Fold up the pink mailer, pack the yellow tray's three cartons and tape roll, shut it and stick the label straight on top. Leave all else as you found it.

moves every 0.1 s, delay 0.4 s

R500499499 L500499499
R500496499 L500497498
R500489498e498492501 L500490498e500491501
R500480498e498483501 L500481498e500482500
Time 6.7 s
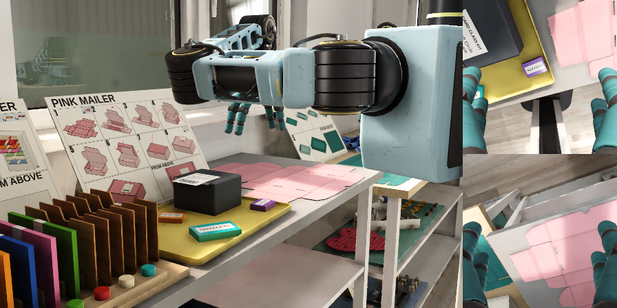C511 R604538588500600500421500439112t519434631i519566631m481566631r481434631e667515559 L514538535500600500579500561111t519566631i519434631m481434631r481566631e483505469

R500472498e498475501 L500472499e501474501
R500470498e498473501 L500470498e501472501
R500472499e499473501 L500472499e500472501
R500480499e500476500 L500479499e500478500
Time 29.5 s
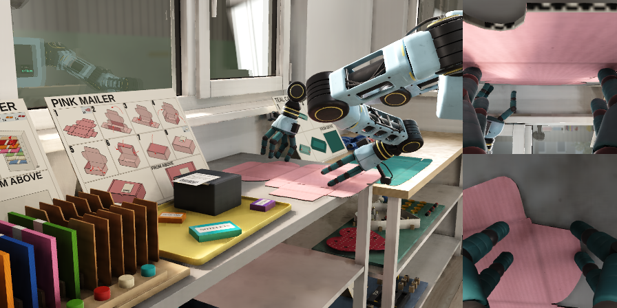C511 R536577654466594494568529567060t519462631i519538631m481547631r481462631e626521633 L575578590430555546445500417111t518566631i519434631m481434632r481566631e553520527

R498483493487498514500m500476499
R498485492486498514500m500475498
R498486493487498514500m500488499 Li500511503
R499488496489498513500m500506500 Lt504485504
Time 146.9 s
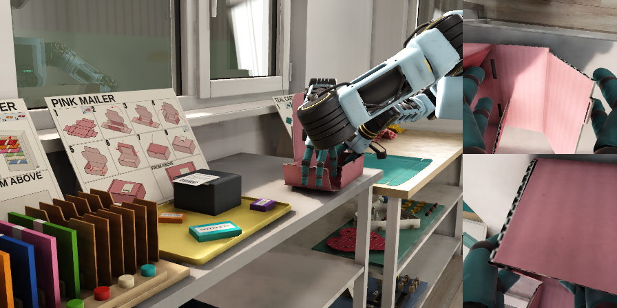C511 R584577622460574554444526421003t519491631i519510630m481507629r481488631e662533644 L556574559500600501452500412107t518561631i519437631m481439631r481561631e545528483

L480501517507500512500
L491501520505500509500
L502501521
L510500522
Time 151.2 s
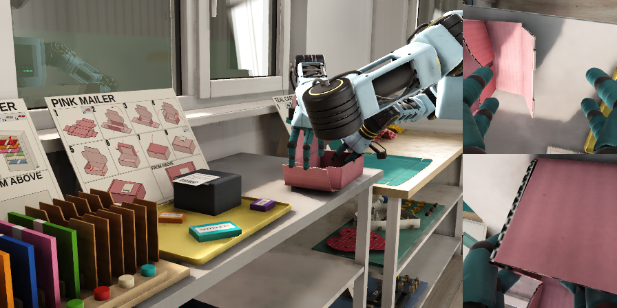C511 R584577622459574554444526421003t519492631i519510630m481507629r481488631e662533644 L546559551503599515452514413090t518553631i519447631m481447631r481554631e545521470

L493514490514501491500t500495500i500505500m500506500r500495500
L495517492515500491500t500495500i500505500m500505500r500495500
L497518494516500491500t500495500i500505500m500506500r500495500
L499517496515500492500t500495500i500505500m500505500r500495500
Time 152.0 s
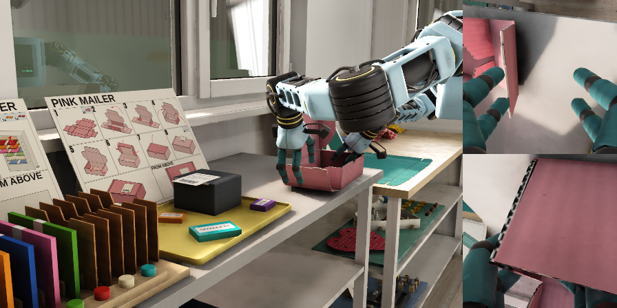C511 R584577622459574554444526421003t519492631i519510630m481507629r481488631e662533644 L541566544522589541457546422066t518540631i519458631m481459631r481543631e553515451

L505515507510500495500t500495500i500505500m500505500r500495500
L506514508509500495500t500495500i500505500m500505500r500495500
L506513509509500496500t500495500i500505500m500505500r500495500
L506511510507500497500t500495500i500505500m500505500r500495500
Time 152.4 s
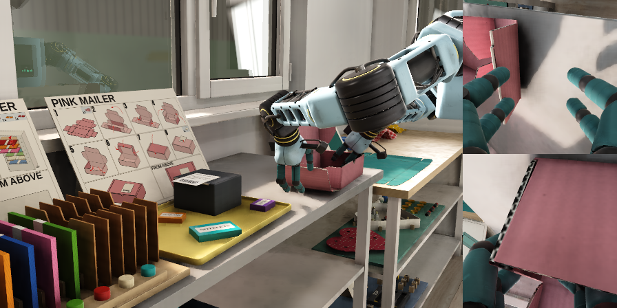C511 R584577622459574554444526421003t519492631i519510630m481507629r481488631e662533644 L541571546529580553462560430055t518534631i519463631m481465631r481537631e555514447

L507509510505500497500t500495500i500505500m500505500r500495500
L508507513504500498500t500495500i500505500m500505500r500495500
L508506514t500495500i500505500m500505500r500495500
L509506515502500499500t500495500i500505500m500505500r500495500
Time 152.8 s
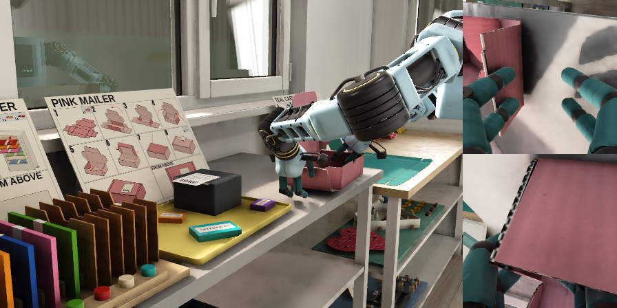C511 R584577622459574554444526421003t519492631i519510630m481507629r481488631e662533644 L543576549533572561466570437043t518528631i519469631m481470631r481532631e557518448

L508505515t500495500i500505500m500505500r500496500
L509503515501500499500t500495500i500505500m500505500r500496501
L509501515t500495500i500505500m500505500r500497501
L509498514501499500500t500495500i500504500m500505500r500497501
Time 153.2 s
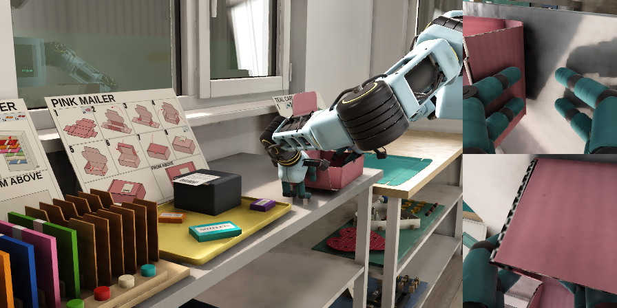C511 R584577622459574554444526421003t519492631i519510630m481507629r481488631e662533644 L545578553535568564467573440031t518522631i519474631m481476631r481524631e557522450

L509496515502500500500t500495500i500503501m500504500r500496500
L509493515503500499500t500495500i500496501m500503501r500495500
L509491516503500498500t500495500m500501501r500495500
L509490516504500498500t500495500m500495502r500496500
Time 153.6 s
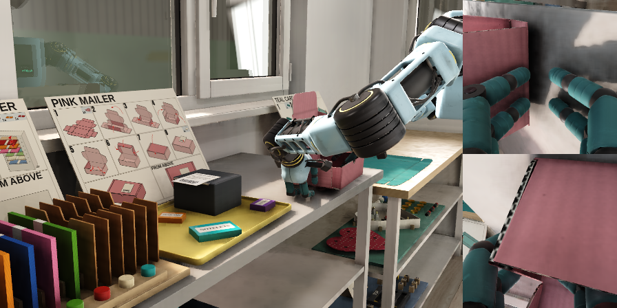C511 R584577622460574554444526421003t519492631i519510630m481507629r481488631e662533644 L548579558536567565468574441015t518516631i519484630m481483630r481518631e557525453

L510490517504500497500t500495500r500495500
Ri500464477 L510490517505500497500t500496500r500495500
L510492517504499497500t500497500r500495500
L508497514503499498500i500491504m500494503r500495500
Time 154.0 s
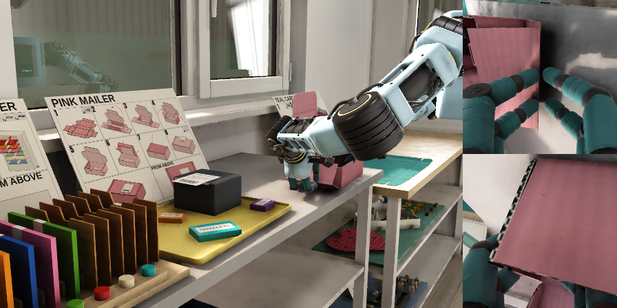C511 R584577622460574554444527422003t519492631i519510630m481507629r481488631e662533644 L550576562536565567469576443001t518509631i519492627m481492628r481512631e557527454

Lt500498499i500498502m500500501r500497498
L503503505t500493497i500508499m500510497r500491495
Lt500489494i500517494m500520492r500485491
Li500518493m500520491
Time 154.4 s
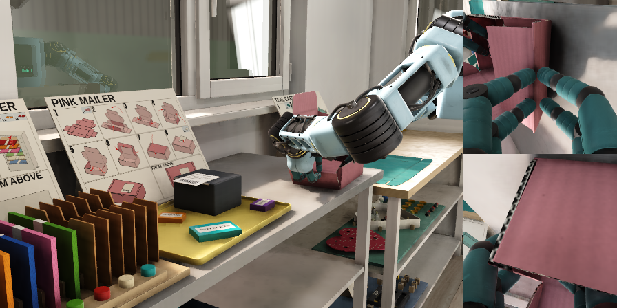C511 R584577622460574554444527422003t519492631i519510630m481507629r481488631e662532644 L553572566538559571471580448001t518505631i519487628m481487629r481507631e557528456

Li500514495m500516493
hold
L502503503t500498499i500507498m500509497r500495498
L503499506500500500500t500499500i500501500m500501500r500499500
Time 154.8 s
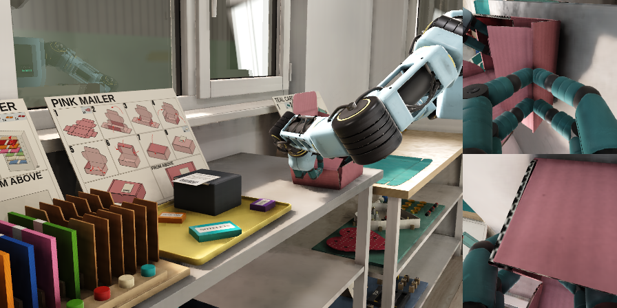C511 R584577622459574554444526421003t519492631i519510630m481507629r481488631e662533644 L553571567539558572472582449000t518498628i519488628m481488629r481499627e557529457

L505495508t500502500i500498500m500498500r500502500
L505493508501499499500t500504500i500496500m500496500r500504500
L504491507501499499500t500514501i500490501m500490500r500512501
L504490505502499499500t500528503i500473502m500474501r500525503
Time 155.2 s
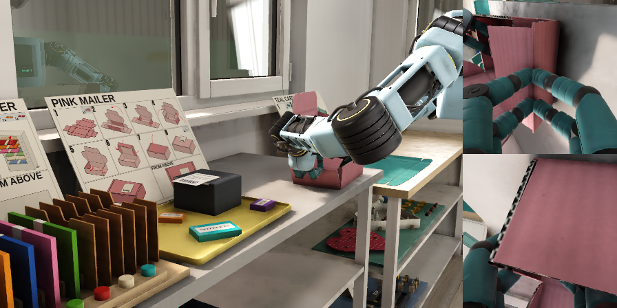C511 R584577622459574554444527421003t519492631i519510630m481507629r481488631e662533644 L553571567539558572472581449000t518498628i519488628m481488629r481500627e557529457

L504490505t500525503i500468502m500470501r500524503
L505492506t500517501i500474500m500482500r500518502
L505494507499500500500t500507500i500483499m500499500r500510501
L505496508498500501500t500503500i500500501m500508500r500506500
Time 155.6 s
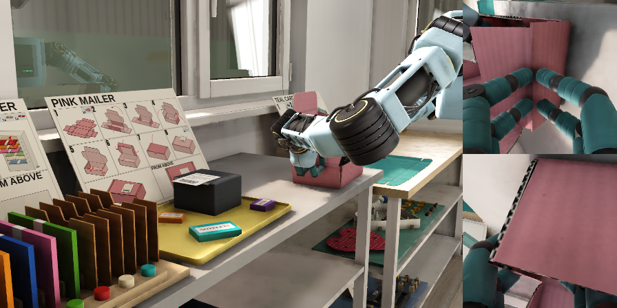C511 R583577622459574554444526421003t519492631i519510630m481507629r481488631e662533644 L555569570539557572473582450008t518508629i519483629m481483629r481507628e556530458

L506497510497500502500i500512501m500506501r500501500e493499510
L507497511496500503500i500514501m500505500
L506498510496500502500i500512500r500500501
L504499507497500501500t500495499i500503500m500507499r500492499
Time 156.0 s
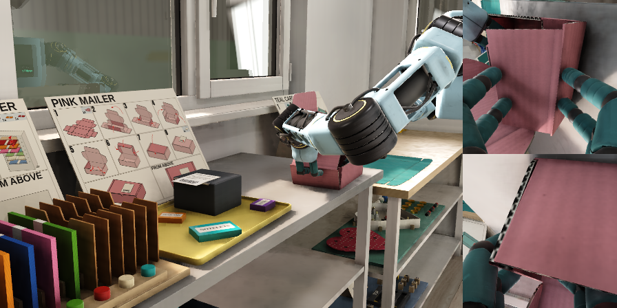C511 R583577622459574554444526421003t519492631i519510630m481507630r481488631e662533644 L556566572539557573473582450060t518530631i519453630m481462631r481529631e556530459

Lt500494499i500502499m500508499r500491498
Lt500492499i500503499m500509499r500490498
Lt500493499i500504499m500507499r500492498
Li500504499m500505499r500493499
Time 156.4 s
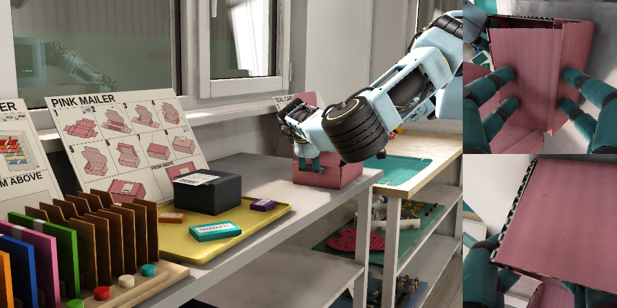C511 R583577622459574554444526421003t519492631i519510630m481507630r481488631e662533644 L558565575538561570471579447047t518530631i519467631m481468631r481530631e554529462

Lt500496500i500503500m500503500r500496500
Li500500501m500501501r500498501
L503500501497500507500t500498501m500499501r500500501
L505500505493499519500i500498501
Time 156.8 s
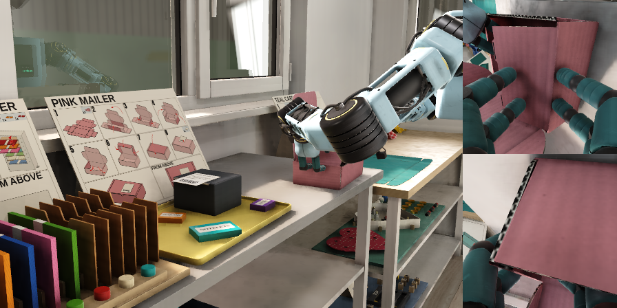C511 R583577622459574554444526421003t519492631i519510630m481507630r481488631e662533644 L558565576538561569471579446037t518523630i519470630m481478630r481521629e553530463

L508502507487497529500t500499500i500498500m500498500
L509503509482495534500
R501502500499499501500 L509506509479493534500t500501500i500498500m500498500
R502502500494499504500 L508508508476491532500r500500501
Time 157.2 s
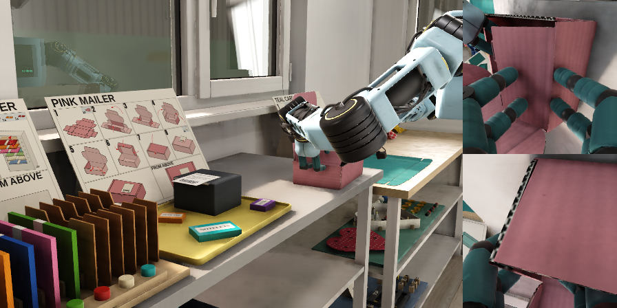C511 R583577622459574554444526421003t519492631i519510630m481507630r481488631e662533644 L558566576535564568468577445034t518521630i519470631m481479630r481520630e553529463

R502501500491500506500t499529480m500472484 L507510506476489528500
R502501501488500507500 L505512504477488524500r500499500
R502501501488500508500m500470482 L504514500479489520500i500499500
R501501500488500508500m500468480r500544455 L502516497482491515500
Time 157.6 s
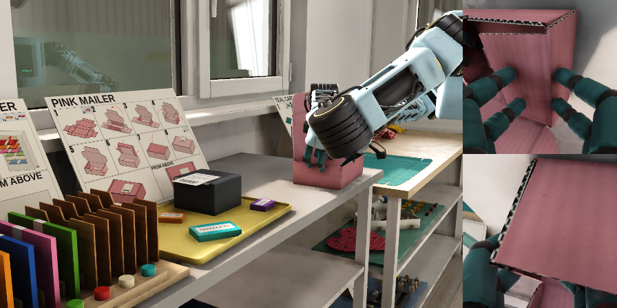C511 R583577622459574553444525421003t519492631i519510630m481507630r481488631e662532644 L560568577504585553447547429038t518523630i519468631m481477630r481521631e549529471

R501501500490500507500 L501514496487494510500t500499500
Rm500465478 Li500501500
R500501499497501502500 Lm500499501
L500501498499500501500
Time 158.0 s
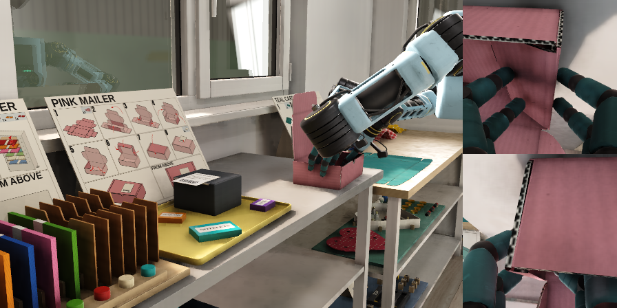C511 R584577622451576542443509418002t518492631i519510630m481511631r481492630e669530646 L561572578474592528449511415040t518523631i519467631m481476630r481522631e548533490

hold
hold
L495502497500503500500t500494499i500510499m500508498r500492498
Ri500463475m500463477 L490504495500505500500
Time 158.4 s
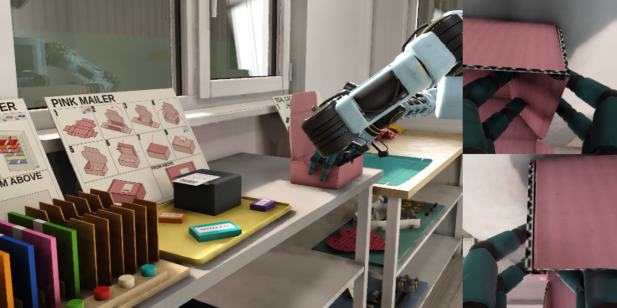C511 R584577622447577536443500418002t518492630i519511631m481512631r481493629e674528647 L560575577467593519452501412041t518523631i519465631m481476631r481521631e549534497

L490503494500505500500m500508498
L494502496m500507498
Lt500497499i500507499m500508498r500496499
Ri500461474m500463476 Lr500496499
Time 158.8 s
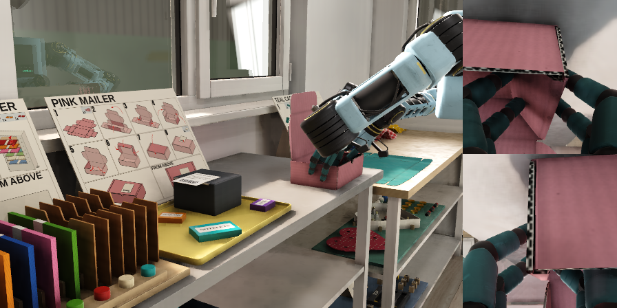C511 R584577622447577536443500418002t518493630i519511631m481512631r481494629e674528647 L560575577467593519451501413036t518520630i519468631m481477631r481518630e549534496

L500499498502501499500t500497500m500508498
L500499498503502498500t500497500i500506499m500508498r500496499
Li500506499m500509498r500495499
Lt500495499i500509498m500512497r500492498
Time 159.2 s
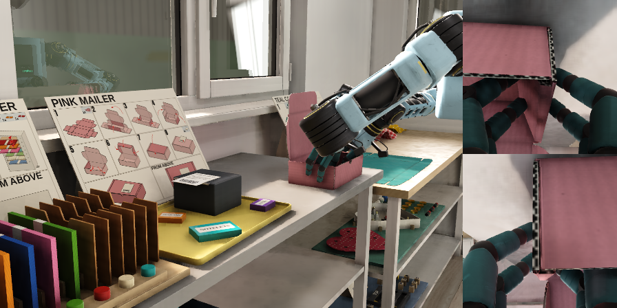C511 R584577622447577536443499418002t518493630i519511631m481512631r481494629e674528647 L558576576468593520447501415026t518516629i519474630m481479630r481513629e548533494

Lt500494498i500509498m500513496r500491497
R501500499500500500500t501527482i500461473m500462476r500540457 Lt500494498i500510497m500514495r500490496
Lt500493498i500511497m500515495r500489496
Lt500493497i500512496m500517494r500488494
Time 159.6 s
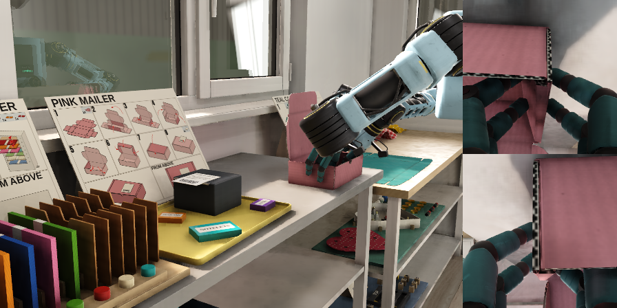C511 R584577622447577536443499418002t518493630i519511631m481512631r481494629e674528647 L558576575470593523446503416021t518514629i519477630m481481630r481512629e548533492

R500500500 Lt500492497i500513496m500518494r500486494
Rm500462475 Lt500491496i500514496m500519493r500485493
Lt500490496i500515495m500519492r500484492
Lm500520491r500483491
R500500500501501500500t500526484i500462474m500463476r500540459 L501499500501500499500t500489495i500516494m500521491r500481491
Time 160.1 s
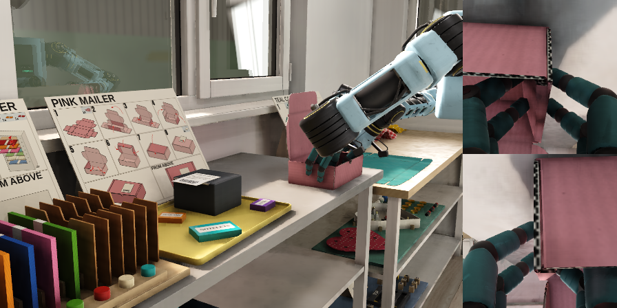C511 R584577622447577535443499418002t519493630i519511631m481512631r481493629e674528647 L558576575470593523446504416018t518513630i519478630m481482630r481511629e548533491

R500501501502501500500 L501499500502501498500t500488495i500518494m500522490r500480490
L500499499504502497500t500487494i500519493m500523489r500479489
Rm500464477r500539460 L500499499506503496500i500520492m500524488r500478488
L500499498508504495500t500486493i500521491m500526487r500477487
L500498498509504494500
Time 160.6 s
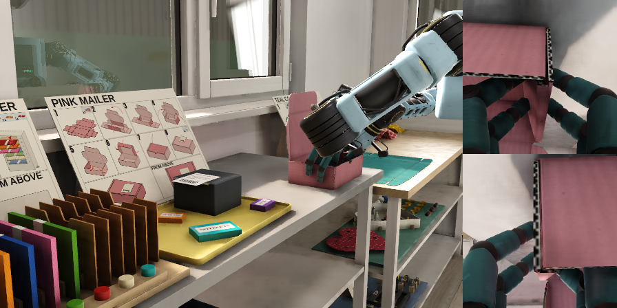C511 R584577622447577536443499418002t519493630i519511631m481512631r481493629e674528647 L558576575470593524446504416017t518512629i519479630m481483630r481511629e548533491

R500501500 L500498499508504495500t500485493i500523490m500528485r500476486
L500498499i500525489m500529484r500476486
Rt500525484r500539461 Lt500485493i500525488m500531483r500475486
Lt500485493r500475485
